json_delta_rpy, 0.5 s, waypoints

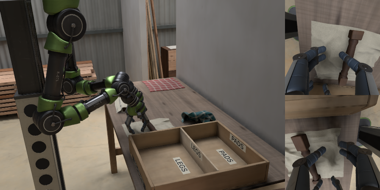R 351 -141 65, 0 0 -100, -100 -2 0, 33, tips 0 -26 145, 12 25 147, -12 25 147. L 381 -1 64, 1 0 -100, 100 7 1, 33, tips 0 25 145, 12 -25 147, -12 -24 146. Base. Camera 96 -1283 685, 23 91 -35, 96 -26 -4

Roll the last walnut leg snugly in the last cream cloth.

{"right": {"position": {"x": 4.0, "y": 4.9, "z": -20.1}, "rotation": {"roll": -0.1, "pitch": -0.4, "yaw": 1.2}, "grip": 0.27, "thumb": {"thumb_x": 0.0, "thumb_y": -0.1, "thumb_z": 0.0}, "index": {"index_x": 0.0, "index_y": -0.1, "index_z": 0.1}, "middle": {"middle_x": 0.0, "middle_y": 0.6, "middle_z": 0.5}}, "left": {"position": {"x": -43.5, "y": 23.4, "z": -20.5}, "rotation": {"roll": -0.1, "pitch": 0.6, "yaw": -1.1}, "thumb": {"thumb_x": 0.0, "thumb_y": 0.1, "thumb_z": -0.2}, "index": {"index_x": 0.0, "index_y": -0.1, "index_z": -0.7}, "middle": {"middle_x": 0.0, "middle_y": -0.3, "middle_z": 0.1}}}
